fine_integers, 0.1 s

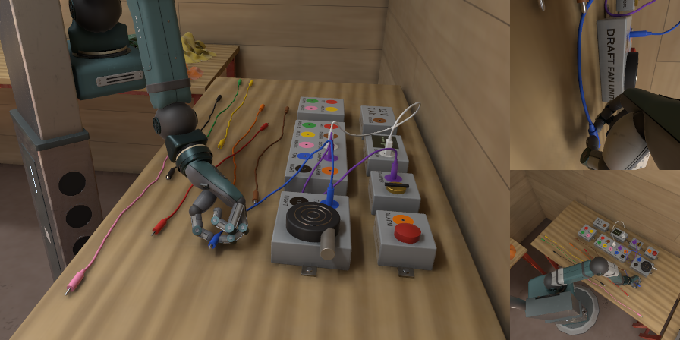R -1 -606 14, -55 -46 -70, 64 -77 0, 1, tips 18 35 106, 19 58 107, 7 45 64. Base. Camera -319 -1152 481, 53 71 -46, 81 -59 0
-50,-60579,1356,25105,9178,-10649,102,1791,3534,10589,1942,5796,10730,653,4476,6400,0,0,0

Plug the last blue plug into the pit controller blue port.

-62,-60605,3016,25097,9179,-10649,0,1788,3828,10477,1877,5395,10530,654,4519,6285,4,0,2
